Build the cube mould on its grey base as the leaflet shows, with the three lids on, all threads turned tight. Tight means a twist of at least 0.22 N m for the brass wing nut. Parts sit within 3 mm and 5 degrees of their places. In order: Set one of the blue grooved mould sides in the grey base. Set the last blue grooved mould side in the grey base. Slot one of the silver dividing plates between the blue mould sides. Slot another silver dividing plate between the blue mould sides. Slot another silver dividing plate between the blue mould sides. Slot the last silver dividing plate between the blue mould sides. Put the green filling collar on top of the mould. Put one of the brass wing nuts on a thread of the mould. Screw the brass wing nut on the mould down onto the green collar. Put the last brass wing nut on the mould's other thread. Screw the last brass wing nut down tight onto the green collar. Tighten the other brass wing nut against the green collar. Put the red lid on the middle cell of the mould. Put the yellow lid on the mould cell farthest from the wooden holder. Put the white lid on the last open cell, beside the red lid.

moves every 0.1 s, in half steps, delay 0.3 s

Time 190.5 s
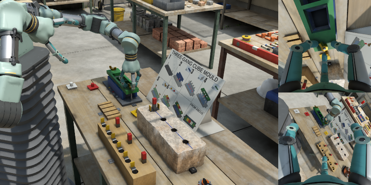C529 R431592510538558572589498454142t500418647i571541647m429541647e404614426 L492683594500600499572500569039t500527647i524486646m477486647e445617647

Lt500495500i496502500m505503500
Lt500495500i496502500m505503499
Lt500495500i496502500m505503499
Lt500495500i496503500m505504499
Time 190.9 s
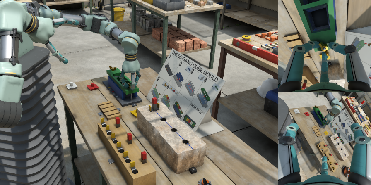C529 R431592509538558572589498454142t500418647i571541647m429541647e404614426 L492683594500600499572500569027t500520647i519489646m482489647e445617647

Lt500501500i500501500m505504500
Lt500501500i501500500
Lm506505499
hold
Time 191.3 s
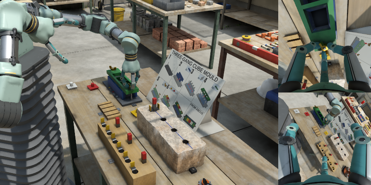C529 R431592509538558572589498454142t500418647i571541647m429541647e404614426 L492683594501600499572500569019t500516647i516490647m485490647e445617647

Lt500487494i485509492m516511490
Lt500476486i472517480m529518476
Lt500469479i466521471m537523464
L497496503500502500500i467520472
L496496504500522500500t500471481m534523467
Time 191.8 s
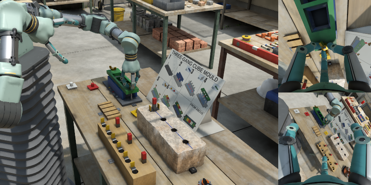C529 R431592509538558572589498454142t500418647i571541647m429541647e404614426 L492683594501600499572500569015t500516646i514491645m489492648e445617647

L496496504500544500500
L496496504501560499500
L497496503501566499500
L499494504501566499500i471522474m536519467
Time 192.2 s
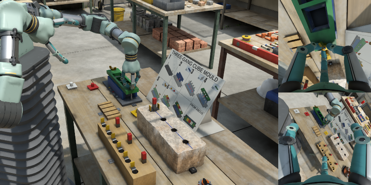C529 R431592509538558572589498454142t500418647i571541647m429541647e404614426 L492684594500600499576500565013t500514645i513491645m490493647e445617647

L499494504500568500500
L500494503500566500500i475525475m539516467
L499494501500568500500i477527476m540514467
L499496501501568499500i482529478m541512466
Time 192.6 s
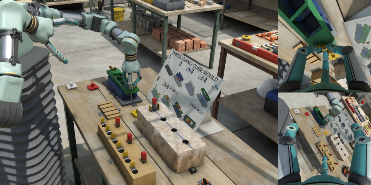C529 R431592509538558572589498454142t500418647i571541647m429541647e404614426 L492684594501600499595499533012t500514645i508488644m487498646e446615648

L499496501500566500500t499472481i484531478m541511466
L497498500500486500500t499472481i485532478m542510466
hold
Lt499472481i485534478m542509466
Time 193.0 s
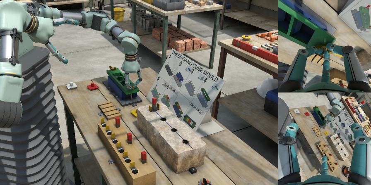C529 R431592509538558572589498454142t500418647i571541647m429541647e404614426 L492683594501600500600499495013t500514645i503486642m486500646e446613648

L499498501t498471481i484534477
Lt498471481m541510467
L499498504499506499500t498471481i483535476
L500498506499516499500t498471481i483536476m541509467
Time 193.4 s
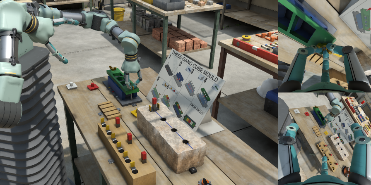C529 R431592509538558572589498454142t500418647i571541647m429541647e404614426 L492683594500600500600500506012t500515645i506487643m488498646e446613647

L501498507499532499500t498471481i484537476
L501498507499548499500t498471481m541508467
L501498507500560497500t498471480i485539475
L500498508500560497500t497470479m541507467
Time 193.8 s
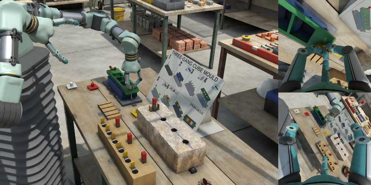C529 R431592509538558572589498454142t500418647i571541647m429541647e404614426 L492683594500600499600500502012t500514645i506487643m488498646e446613647

L503502511500552497500t500474483i474525473m530518472
L504504510500534500500
L504504510
Lt500472481i484522480
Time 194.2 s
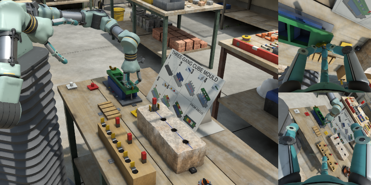C529 R431592509539557572589498454142t500418647i571541647m429541647e404614426 L491683593500600499596500472008t500513645i506487644m494496644e447611647

L503504509
hold
hold
L503504509501510496500
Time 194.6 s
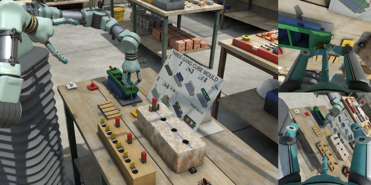C529 R431592509538557572589498454142t500418647i571541647m429541647e404614426 L492683593499600498593500462007t500514645i497490639m491497644e447610647

L503504509501522496500
L503504509501536496500
L503504509500546497500
L503504506500548497500i488521483
L503504506500544497500i491520486
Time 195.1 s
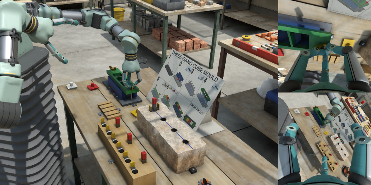C529 R431592509538557572589498454142t500418647i571541647m429541647e404614426 L492683594500600499590500457007t500514645i496490639m490498644e447610648

L500504506501530499500i491516487m537509471
hold
L494502506t500476483m539507472
hold
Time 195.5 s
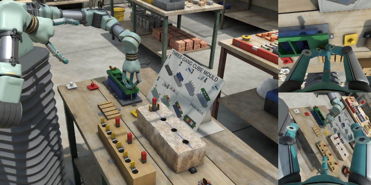C529 R431592509538558572589498454142t500418647i571541647m429541647e404614426 L493683594500600499577499436006t500511644i493497635m487504644e447609647

Li489512488m539506472
hold
Lm540505472
Lt500481488i491509491m533506478
Lt500493496i497503497m511502495
L494500506t500501500i501500500m499500500
L494498506t500502500i502499500m499499500
Lt500502499i503498500m498498500
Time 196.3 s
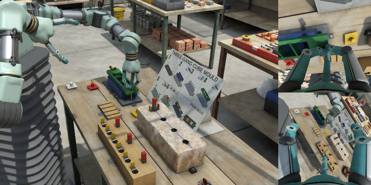C529 R431592509538558572589498454142t500418647i571541647m429541647e404614426 L493683594501600499574499433005t500511644i494498636m487504644e447609647

L494498503t500502499i504497501m498497500
L496496501t500513500i522490508m489486501
L496492501t500526501i539482511m480479502
L496488501t500533500i553474509m476475501
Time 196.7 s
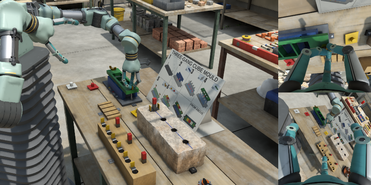C529 R431592510538558572589498454142t500418647i571541647m429541647e404614426 L493683594501600499574499433009t500515645i495498635m483505644e447609648

L494484503t500518501i550473503m485484501
L497476500t500506501i517491501m494493501
L499474501500502500500t500498501i496502501
L499474501500506500500i488506502
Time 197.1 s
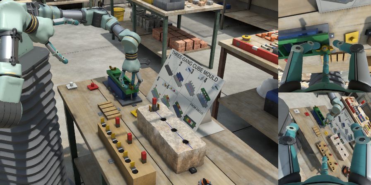C529 R431592509538558572589498454142t500418647i571541647m429541647e404614426 L492682595500600500574499433057t500539646i528483645m467485646e447608648

L499478504500514500500m501500500
L500482508500522500500i496502500
L500488514500532500500i498501500
L501492518500538500500
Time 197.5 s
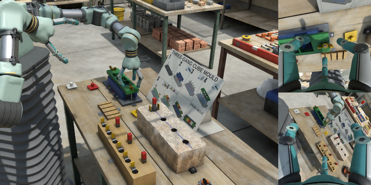C529 R431592510538558572589498454142t500418647i571541647m429541647e404614426 L492679595500600499573499432077t500545646i543475646m460478647e447606649

L501496521500542500500
L501496521500544500500
L501498521501542499500
L501498518501540499500
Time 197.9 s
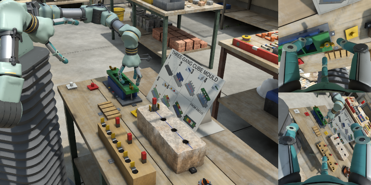C529 R431592509538558572589498454142t500418647i571541647m429541647e404614426 L493677597500600499561499421074t500545647i539477647m461478647e447604650

L500500514501532499500
L498498510500522500500
L499498504500512500500
hold
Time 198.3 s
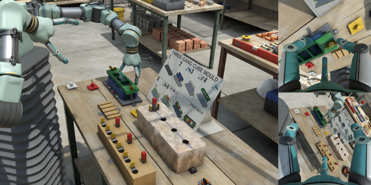C529 R431592510538558572589498454142t500418647i571541647m429541647e404614426 L493677600500600500540500408074t500545647i539478647m461478647e446603651

hold
hold
L496498499500498500500
L493504498500494500500
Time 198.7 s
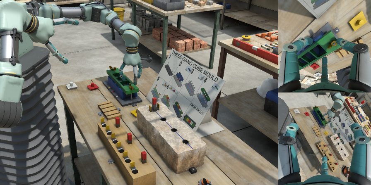C529 R431592510538558572589498454142t500418647i571541647m429541647e404614426 L494677602500600500530500405074t500545647i539478647m461478647e445602652

L493508498500490500500
L493512498500490500500
L496510499500490500500
L496512499
L497510497
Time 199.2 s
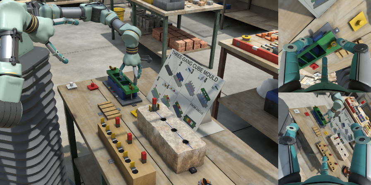C529 R431592510538558572589498454142t500418647i571541647m429541647e404614426 L493678602500600500533500405074t500545647i539478647m461478647e445603652

L497512497
L499510499
L497508500
L493502498
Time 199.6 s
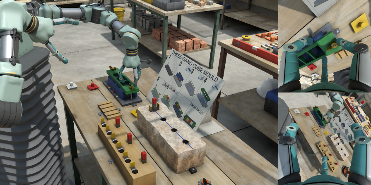C529 R431592510538558572589498454142t500418647i571541647m429541647e404614426 L493680601500600500537500407074t500545647i539478647m461478647e445604652

L492498497
L492496497500502500500
L496496499500510500500
L500498500500524500500
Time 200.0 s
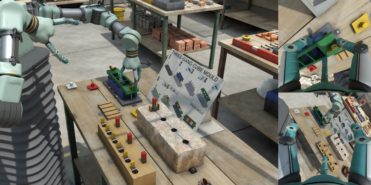C529 R431592510538558572589498454142t500418647i571541647m429541647e404614426 L493682601500600500537500407074t500545647i539478647m461478647e445605651

L504498499500538500500
L506498497500546500500
L504498496500548500500
L503498494500550500500
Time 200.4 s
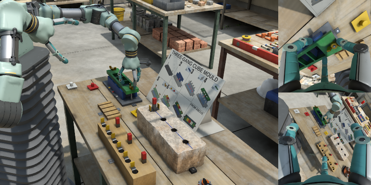C529 R431592510538558572589498454142t500418647i571541647m429541647e404614426 L492682601500600500532500405074t500545647i539478647m461478647e445605652

L500496494500550500500t500501500
L499496493501552501500
L496498493501552501500
L493498490500552503500t500502500
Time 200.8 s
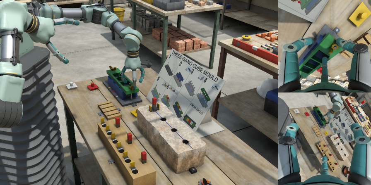C529 R432592510538558572589498454142t500418647i571541647m429541647e404614426 L495682601501600499507499400073t500544646i539478647m461478647e446604650

L490498490500552503500t500503501
L487498490500554503500t500504501
L492494500500496500500t500506501
L487496504500482500500t500508500
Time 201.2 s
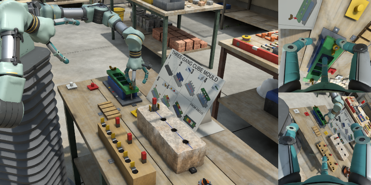C529 R432592510538558572589499454142t500418647i571541647m429541647e404614426 L498682600502600500480500402072t500542646i539478647m461478647e448603649

Lt500509500
Lt500508500
hold
Lt500506500
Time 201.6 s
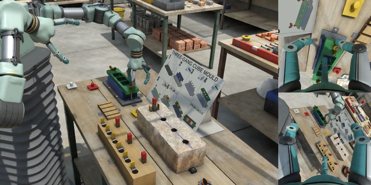C529 R432592510538558572589498454142t500418647i571541647m429541647e404614426 L499682600502600500474500403072t500542647i539478647m461478647e448603648

L492496494499502501500
L490482496500492500500t500507501
L490462496500482500500
L489444500499480499500
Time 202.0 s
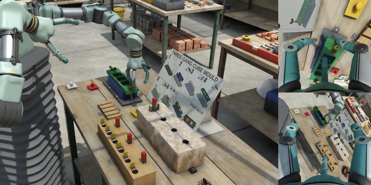C529 R431592510538558572589498454142t500418647i571541647m429541647e404614426 L499682601502600500476500403073t500544646i539478647m461478647e448603648

L481436507499484499500t500506500
L467436529500480489500t500497500
L448440550499470479500t500495500
L425450572498448469500
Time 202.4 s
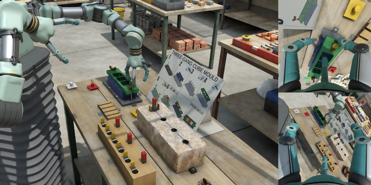C529 R431592510538558572589498454142t500418647i571541647m429541647e404614426 L498677600502600500483500401077t500549647i539478647m461478647e448601649

L408460586495428463500
L402470591491412467500t500499499
L403478590488402476500
L409486585483398488500
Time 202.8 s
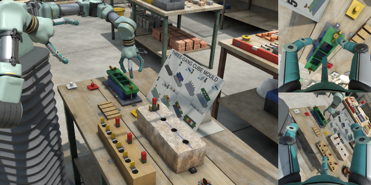C529 R431592509538558572589498454142t500418647i571541647m429541647e404614426 L491668607512599500500500400075t500546647i539478647m461478647e439597660

L412492582482396495500
L415498582480396505500
L415502585478398515500
L413510589478404526500
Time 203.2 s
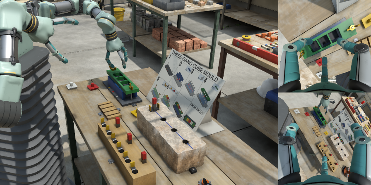C529 R431592510538558572589498454142t500418647i571541647m429541647e404614426 L476664623527596505550490414074t500545646i539478647m461478647e419597676

L411518592478412532500
L416528583482432531500
L426538571487452524500
L448544547491472514500
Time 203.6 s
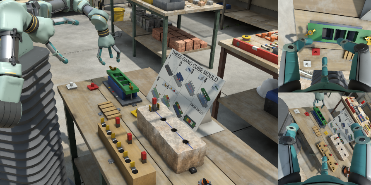C529 R431592510538558572589498454142t500418647i571541647m429541647e404614426 L461664637517598507590487459074t500545646i539478647m461478647e404595684

L470548526
L487536510
L494522503
hold
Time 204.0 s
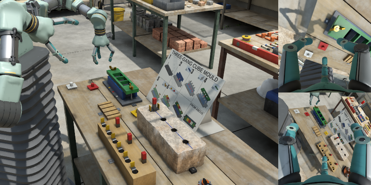C529 R431592510538558572589498454142t500418647i571541647m429541647e404614426 L448670650500600500600500492074t500545646i539478647m461478647e391593688

hold
hold
R496498499
hold
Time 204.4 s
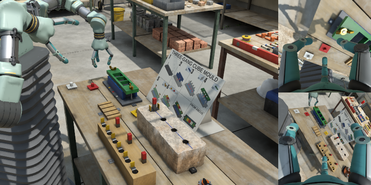C529 R431592510538558572589498454142t500418647i571541647m429541647e404614426 L447676651499600499600501494074t500545646i539478647m461478647e391593688

hold
L499496496
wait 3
L499498499
L499502499
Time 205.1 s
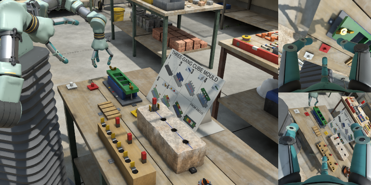C529 R431592510538558572589498454142t500418647i571541647m429541647e404614426 L447676651499600499600501494074t500545646i539478647m461478647e391593688

L499506499
L499510499
L497512500
L497512500
L497512500
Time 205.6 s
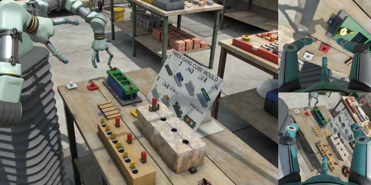C529 R431592510538558572589498454142t500418647i571541647m429541647e404614426 L447677651500600499600500494074t500545646i539478647m461478647e392593688

L499510499
L499510499
L497510497
L497510497
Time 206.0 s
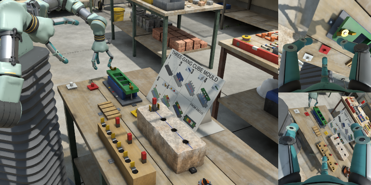C529 R431592510538558572589498454142t500418647i571541647m429541647e404614426 L447679651499600499600501494074t500545646i539478647m461478647e392594687

L499506501
L501502507
L503498511
L503498511
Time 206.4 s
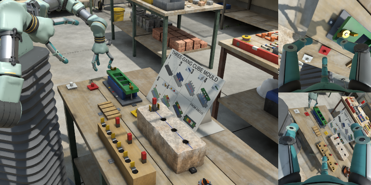C529 R431592510538558572589498454142t500418647i571541647m429541647e404614426 L447681651499600499600501494074t500545646i539478647m461478647e393594687

L503498511
L503498514t500500501
L502498517
L502498517
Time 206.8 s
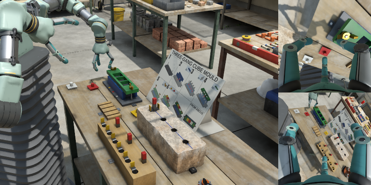C529 R431592509538558572589498454142t500418647i571541647m429541647e404614426 L448682652499600499600501493074t500544646i539478647m461478647e393594687

L505498517t500502500
L508498514
L510498513t500504500
L510498510
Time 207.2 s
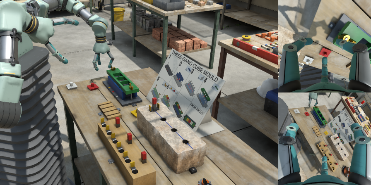C529 R431592509538558572589498454142t500418647i571541647m429541647e404614426 L448682654499600499600500493073t500543647i539478647m461478647e393594687

L511498509t500505501
L514498509t500506501
L515498507t500507501
L514498506
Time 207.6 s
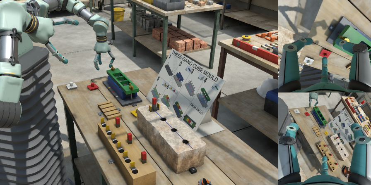C529 R431592509538558572589498454142t500418647i571541647m429541647e404614426 L450682656499600499600501493072t500542646i539478647m461478647e393594687

L515498505t500507500
L516498502t500508500
L516498499t500509500
L516496496
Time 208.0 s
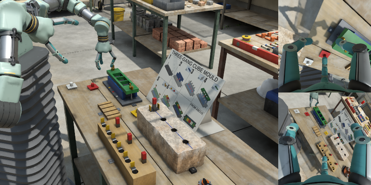C529 R431592510538558572589498454142t500418647i571541647m429541647e404614426 L451682657499600499600501494072t500542647i539478647m461478647e394594687

L517496495t500510501
L519496493
L519496490t500511501
L517496489t500512501
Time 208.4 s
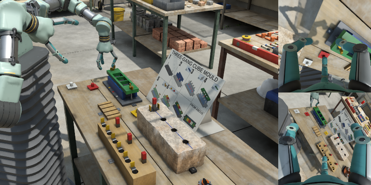C529 R431592510538558572589498454142t500418647i571541647m429541647e404614426 L453682657499600499600501494072t500542646i539478647m461478647e396595687

L517496486t500513501
L517498486t500514501
L517498483t500515501
L517498481t500516501
